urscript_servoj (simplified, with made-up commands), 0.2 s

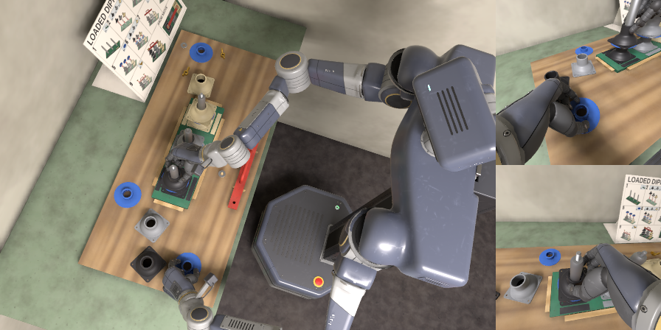R joints 0 64 -82 72 20 -69 114, 586 120 130, 21 46 -86, 91 -42 0, 22, tips 15 21 124, 15 71 125, 6 45 63, -10 42 56, -22 42 51. L joints 85 63 -102 73 113 -47 -30, 467 355 38, -8 -50 -86, -99 16 0, 28, tips 15 -17 125, 15 -76 126, 7 -43 74, -10 -40 66, -22 -39 59. Torso joints 674. Base. Camera 378 457 1343, 1 -34 -94, -95 -30 10
right: servoj([0.0015, 1.1139, -1.4338, 1.2581, 0.3475, -1.2004, 1.9925])
right: rq_move(198)
right: set_thumb([0.015, 0.021, 0.124])
right: set_index([0.015, 0.071, 0.125])
right: set_middle([0.006, 0.045, 0.063])
right: set_ring([-0.010, 0.042, 0.056])
right: set_little([-0.022, 0.042, 0.051])
left: servoj([1.4837, 1.0918, -1.7857, 1.2690, 1.9752, -0.8289, -0.5222])
left: rq_move(182)
left: set_thumb([0.015, -0.017, 0.125])
left: set_index([0.015, -0.076, 0.126])
left: set_middle([0.007, -0.043, 0.074])
left: set_ring([-0.010, -0.040, 0.066])
left: set_little([-0.022, -0.039, 0.059])
set_torso([0.674])
set_base([0.000, 0.000, 0.0000])

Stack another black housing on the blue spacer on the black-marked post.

right: servoj([0.0008, 1.1183, -1.4291, 1.2619, 0.3517, -1.2068, 1.9887])
right: rq_move(185)
right: set_thumb([0.015, 0.017, 0.124])
right: set_index([0.015, 0.075, 0.125])
right: set_middle([0.006, 0.044, 0.063])
right: set_ring([-0.010, 0.041, 0.056])
left: servoj([1.4818, 1.0856, -1.7863, 1.2637, 1.9715, -0.8261, -0.5271])
left: rq_move(199)
left: set_thumb([0.015, -0.020, 0.125])
left: set_index([0.015, -0.070, 0.126])
left: set_little([-0.021, -0.039, 0.059])
set_base([0.000, 0.000, 0.0002])
